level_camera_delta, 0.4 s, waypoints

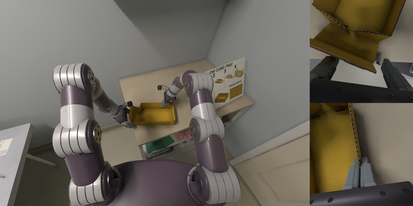R 55 701 533, -41 91 -7, -1 7 100, 6. L -161 696 413, 39 91 17, 23 9 -97, 94. Base. Camera 737, 0 78 62, 100 0 0

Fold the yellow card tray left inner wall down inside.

R499506496510500500494 L544486501515502511500 B500500500
